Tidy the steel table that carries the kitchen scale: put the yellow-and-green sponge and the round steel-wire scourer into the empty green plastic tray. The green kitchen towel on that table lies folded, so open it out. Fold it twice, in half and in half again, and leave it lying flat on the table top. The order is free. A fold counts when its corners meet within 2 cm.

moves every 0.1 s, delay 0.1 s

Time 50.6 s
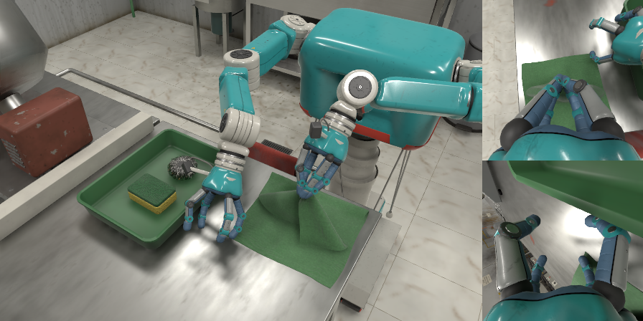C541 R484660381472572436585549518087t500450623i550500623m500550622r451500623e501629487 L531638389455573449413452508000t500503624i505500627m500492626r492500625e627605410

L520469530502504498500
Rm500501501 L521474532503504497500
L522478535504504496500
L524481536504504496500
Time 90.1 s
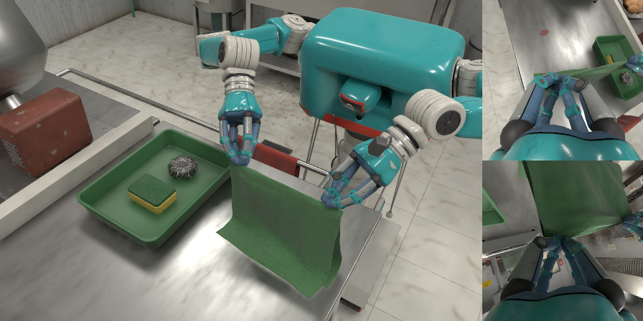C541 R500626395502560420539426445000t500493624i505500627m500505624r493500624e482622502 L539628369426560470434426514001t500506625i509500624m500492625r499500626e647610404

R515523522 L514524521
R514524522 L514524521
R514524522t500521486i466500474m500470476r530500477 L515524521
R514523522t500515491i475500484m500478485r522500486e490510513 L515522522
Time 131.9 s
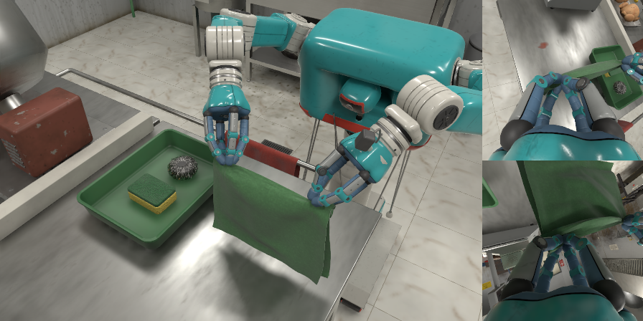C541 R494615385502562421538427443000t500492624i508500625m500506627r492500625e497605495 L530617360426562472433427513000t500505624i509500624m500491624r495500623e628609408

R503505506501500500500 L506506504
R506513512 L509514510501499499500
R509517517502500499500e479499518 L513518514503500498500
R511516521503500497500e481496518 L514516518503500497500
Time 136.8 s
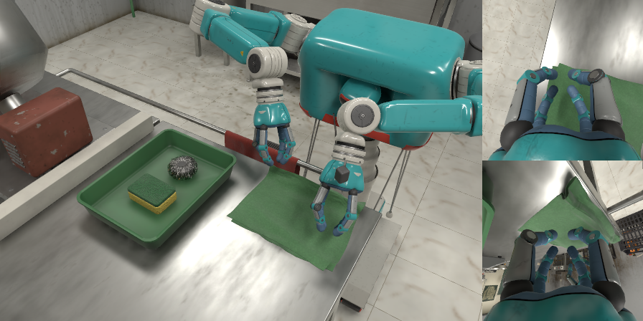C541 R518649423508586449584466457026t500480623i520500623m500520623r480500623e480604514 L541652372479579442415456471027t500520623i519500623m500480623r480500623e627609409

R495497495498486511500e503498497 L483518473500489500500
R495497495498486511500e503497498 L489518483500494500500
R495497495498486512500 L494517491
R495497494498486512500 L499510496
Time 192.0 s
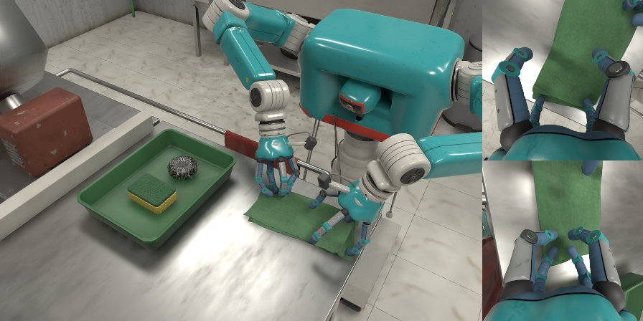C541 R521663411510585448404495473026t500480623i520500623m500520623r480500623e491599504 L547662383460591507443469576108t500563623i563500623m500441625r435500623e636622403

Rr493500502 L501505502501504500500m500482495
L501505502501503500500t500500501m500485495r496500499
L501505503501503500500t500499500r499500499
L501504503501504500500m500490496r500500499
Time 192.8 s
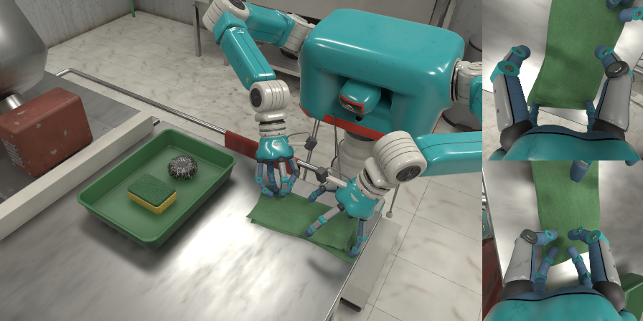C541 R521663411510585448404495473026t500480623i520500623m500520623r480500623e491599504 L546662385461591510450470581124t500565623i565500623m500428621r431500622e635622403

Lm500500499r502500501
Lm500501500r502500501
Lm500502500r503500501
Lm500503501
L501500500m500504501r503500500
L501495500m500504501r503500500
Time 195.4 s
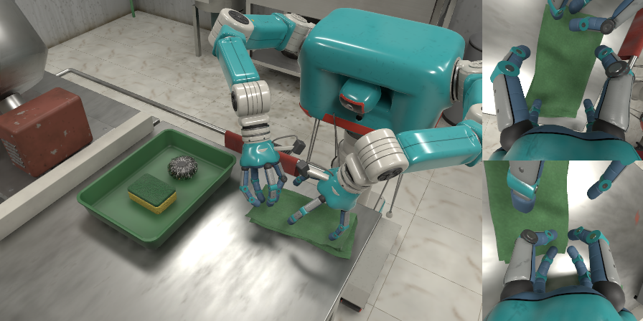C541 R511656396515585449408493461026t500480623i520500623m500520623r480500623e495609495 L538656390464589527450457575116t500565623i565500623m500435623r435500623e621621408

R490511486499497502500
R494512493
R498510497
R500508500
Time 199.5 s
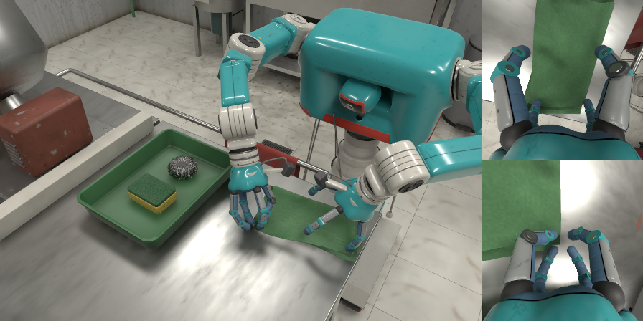C541 R507663388517585449411491455026t500480623i520500623m500520623r481500623e501619488 L546660386464589527450457575118t500565623i565500623m500434623r435500623e629623405

hold
L502500500
L501497500m500494499
Rr487500504 L501493500
L500490501m500497499
R499501501 L500487502m500502500
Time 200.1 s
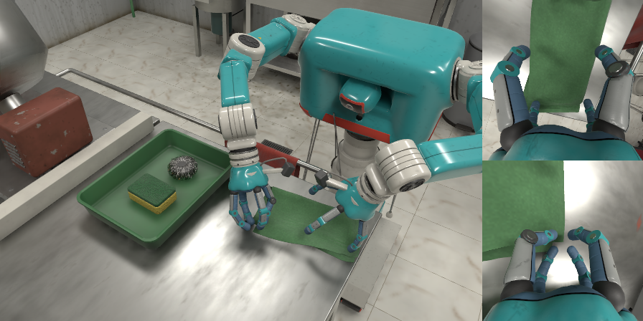C541 R507663388517585449411491455026t500480623i520500623m500520623r480500623e501619488 L546658386464589527450457575123t500565623i565500623m500429622r435500623e629622405

R498496501 L501483502m500505501
R498490502 L502480502m500505501
R498486509 L503479502m500504501
R499483517r497500500 L503481503
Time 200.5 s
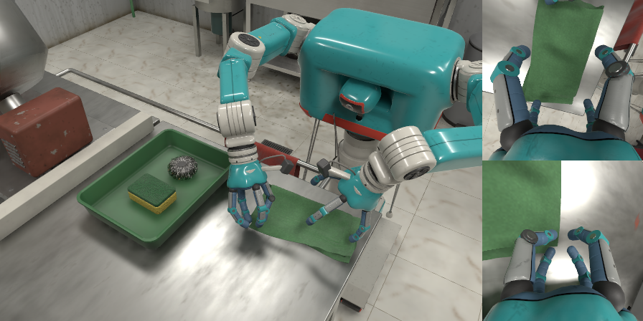C541 R506661389516585450411491455026t500480623i520500623m500520623r471500626e501618488 L546651387464589527450457575118t500565623i565500623m500433622r435500623e628619406

R499482523r508500497e478477522 L502488502
R500483525r511500497 L500495501
R500485525 L500499501
R500487521
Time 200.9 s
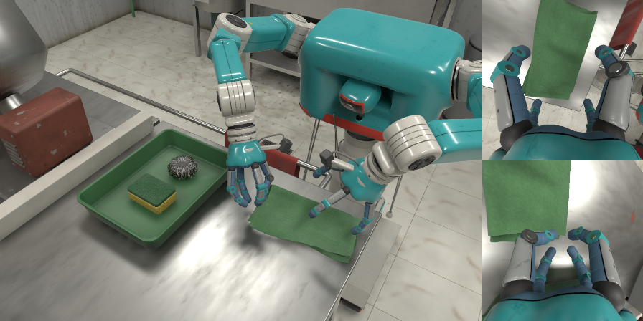C541 R506654398516585449411490455026t500480623i520500623m500520623r477500624e493610496 L547648387464589527450457575117t500565623i565500623m500434623r435500623e628617406

R500491513
hold
Rr501500499
hold
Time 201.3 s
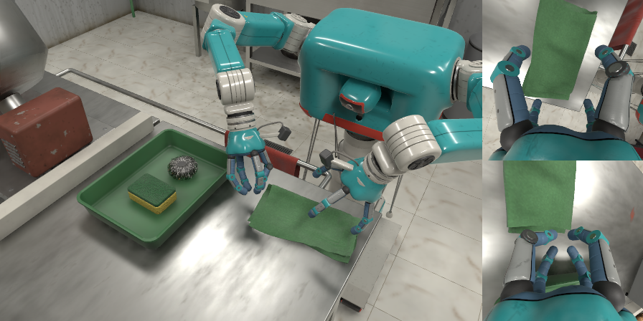C541 R506652403516585449411490455026t500480623i520500623m500520623r480500624e489606502 L547648387464589527450457575117t500565623i565500623m500435623r435500623e628617406

R501498501500500499500t500496500i505500500m500505500r496500499 L502497500t500504500i505500500m500496500r496500500
R502499500502501498500t500487500i513500500m500513500r487500500 L510493499t500508500i508500500m500493500r492500500
R503500499503503496500t500480500i521500500m500521500r479500500 L519487497t500507500
R505500498504504495500t500475500i526500500m500526500r474500500 L526483495
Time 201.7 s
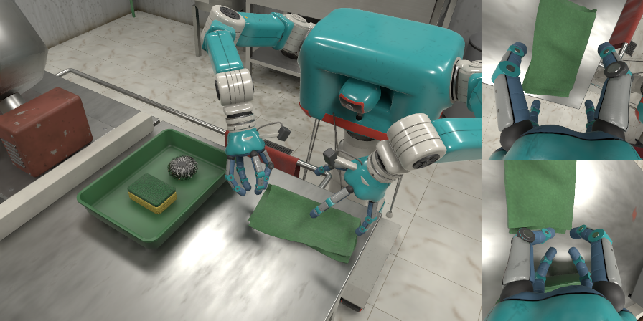C541 R506652403518585451410493456040t500472623i526500623m500526623r474500623e489606501 L549646387464589527450457575126t500571623i571500623m500429623r429500623e630616406

R505500498505505495500t500481500m500521500r479500500 L529481494
R505501498505505495500i513500500r487500500 L531480494
R505501498505505495500 L532480493
R504501498505505495500 L531480493
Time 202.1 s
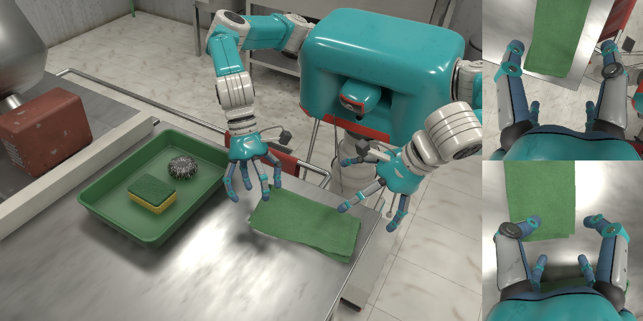C541 R508653401521587456407503463085t500451623i549500623m500549623r451500623e492608498 L562638384464589527450457575126t500573623i573500623m500427623r427500623e640614404

R504500498504504495500 L530481494
R504500499504504495500 L526483495
R504500499505505495500 L520486497
R504501498505505495500 L511491499
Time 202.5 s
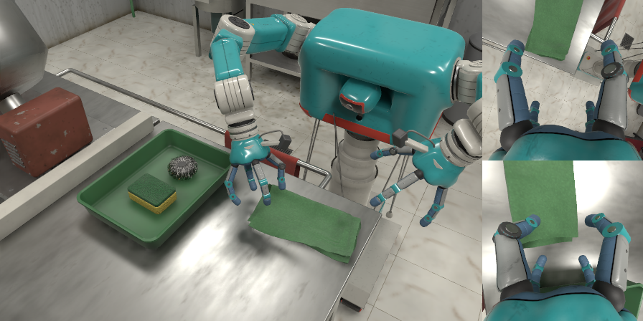C541 R510653401525588460406513469087t500450623i550500623m500550623r450500623e495610495 L574631381464589527450457575126t500573623i573500623m500427623r427500623e648611403

R505501498505504495500 L505496500
R504501498505505495500
R504501498505505495500
R504501498504505495500
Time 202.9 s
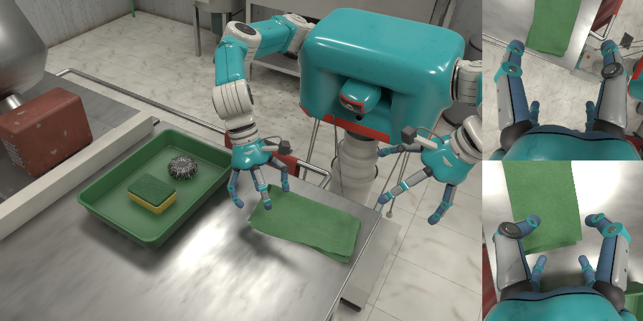C541 R511655400529589465405522478087t500450623i550500623m500550623r450500623e499613491 L576630380464589527450457575126t500573623i573500623m500427623r427500623e650610404

R504501498504504495500
R504500498505504495500
R505500498505505495500
R505500498504505495500
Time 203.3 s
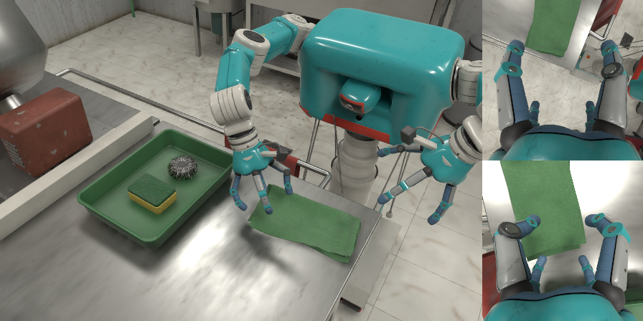C541 R513656398534589469406531486087t500450623i550500623m500550623r450500623e504616487 L576630380464589527450457575126t500573623i573500623m500427623r427500623e650610404

R504501499504504495500
R503501499504503496500e530513486
R503500500503502497500e532512488
R503499501501501499500
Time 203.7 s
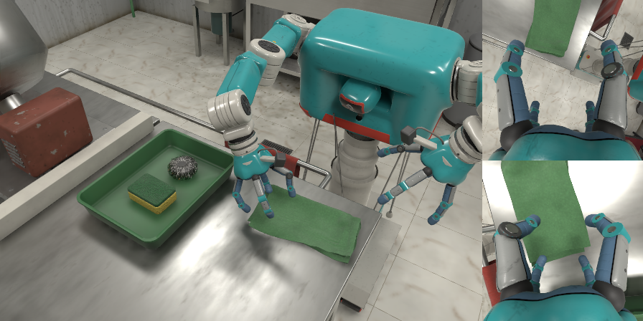C541 R515657398538588472408538493087t500450623i550500623m500550623r450500623e514620482 L576630380464589527450457575126t500573623i573500623m500427623r427500623e650610404

R501498502 L500498501
hold
hold
R502501498500502500500e490498503
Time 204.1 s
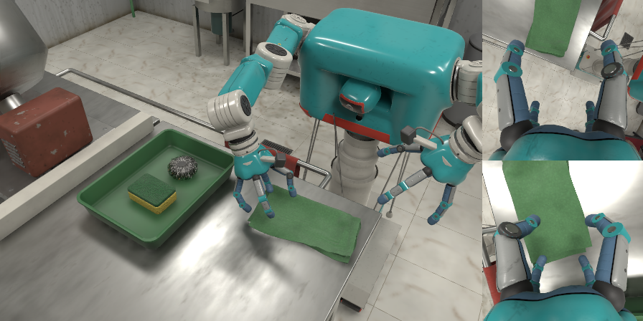C541 R515656398539588473408539494087t500450623i550500623m500550623r450500623e518622480 L575630380464589527450457575126t500573623i573500623m500427623r427500623e650610404

R503505498500503500500e478496508
R502507499e477495510
R501507500499501500500e480496508 Le500497500
R500507501499501501500e485498507
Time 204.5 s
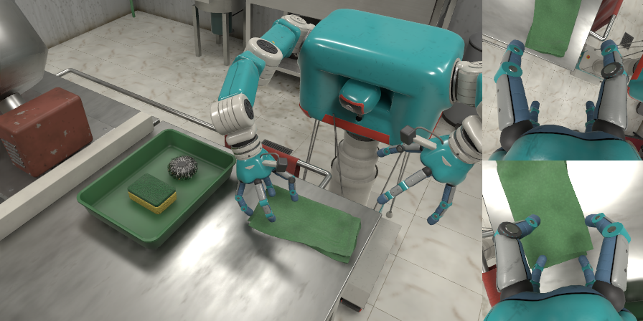C541 R516660397538588472408538496087t500450623i550500623m500550623r450500623e512620483 L575631380464589527450457575126t500573623i573500623m500427623r427500623e650610404

R501503501498500501500
R501506502
hold
hold
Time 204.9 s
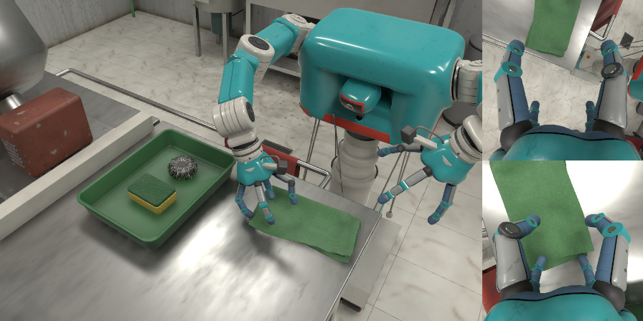C541 R516661397536588470407537496084t500450623i550500623m500548623r450500623e507619485 L575630380464589527450457575126t500573623i573500623m500427623r427500623e650609404

Rm500503501
Rt500496500i503500500m500507501r496500500
R503502501500499500500t500488500i512500500m500518500r486500499
R504501501t500488500i512500500m500522499r483500499
R504502501500498500500m500523498r483500498
R503503502m500522497r488500498
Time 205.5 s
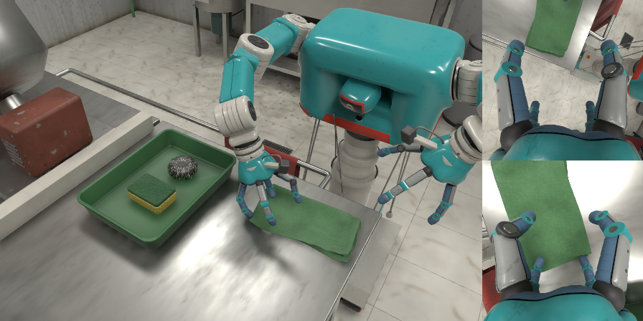C541 R517660397536588469407536495099t500441624i559500624m500553624r441500623e507618485 L576630381464589527450457575126t500573623i573500623m500427623r427500623e650609404

R503504502500498499500i502500500m500520496r492500499
R502504502m500518495
R502505502501499499500m500516495r503500501
R501504501501499499500r506500501
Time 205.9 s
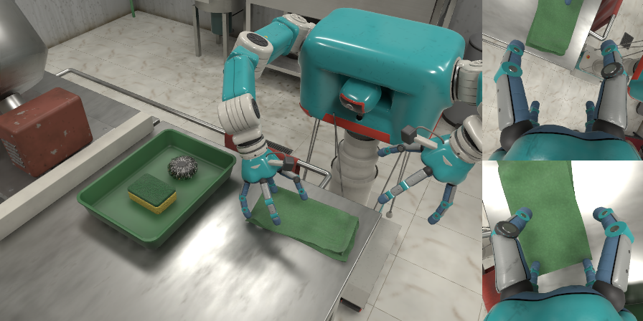C541 R518659398536588469407535493114t500437623i563500623m500565624r429500622e506617486 L576630381464589527450457575126t500573623i573500623m500427623r427500623e650609404

R502504502m500510496r507500501
R502504502m500506498
R501504502501499498500m500503499
Rm500500499
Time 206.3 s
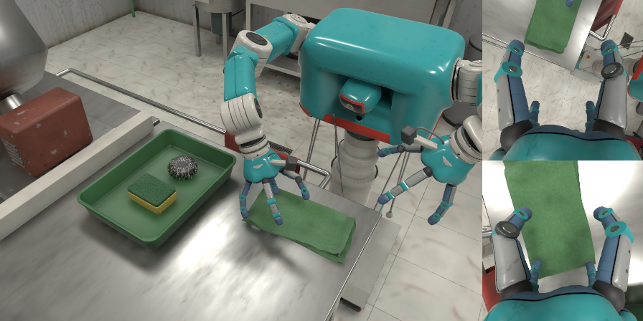C541 R519660398536588470407535492122t500437623i563500623m500573621r436500623e505617486 L576630380464589527450457575126t500573623i573500623m500427623r427500623e650609404

R500503501m500498500r501500500
Rm500496501
Rm500495502
Rm500494502
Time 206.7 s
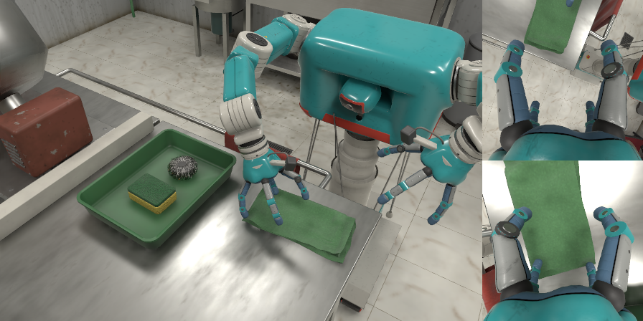C541 R519660398536588470407535491120t500437623i563500623m500571621r437500623e506617486 L575630380464589527450457575126t500573623i573500623m500427623r427500623e650609404

R501502501m500492503
R500495501m500491503
R499486502m500492503
R499475502500500499500m500494502
R500467504m500499500
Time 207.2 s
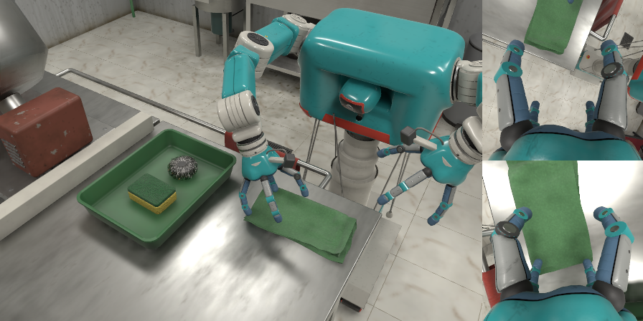C541 R518656398537588471407536491112t500437623i563500623m500563624r437500623e507617486 L575630380464589527450457575126t500573623i573500623m500427623r427500623e650609404

R504467509
R507470515
R508476517
R508484516
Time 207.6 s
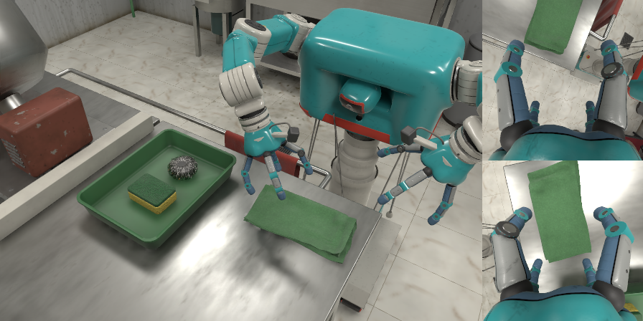C541 R520643402537588471407536491111t500437623i563500623m500562623r437500623e505610489 L575630380464589527450457575126t500573623i573500623m500427623r427500623e650609404

R505492510
hold
hold
R501499501
hold
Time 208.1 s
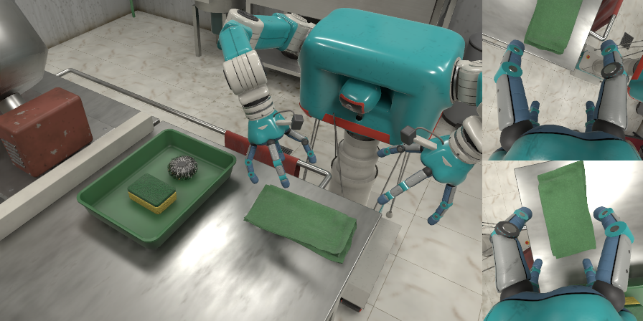C541 R522641406537588471407536491112t500437623i563500623m500562623r437500623e500605493 L575630380464589527450457575126t500573623i573500623m500427623r427500623e650609404

hold
R498493510t500495500i504500500m500505500r496500500e492491510 L489504503
R496486521t500491500i510500500m500510500r490500500 L476511506
R494480530t500491500i509500500r491500500 L464516509
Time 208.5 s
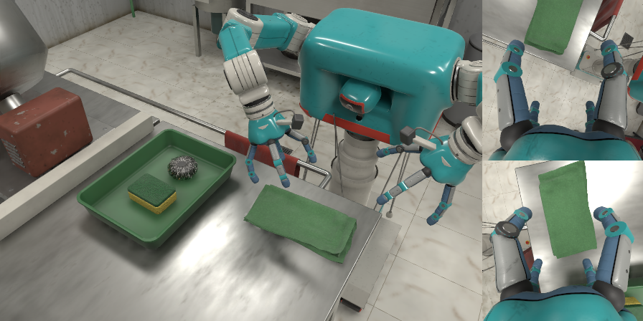C541 R522640407537588471407536491114t500436623i564500623m500563623r436500623e499604494 L574631380464589527450457575126t500573623i573500623m500427623r427500623e649609404

R494479534 L458519509499500500500
R494478536 L455520509
R493478535 L455520510
R495480530 L456520510499500501500
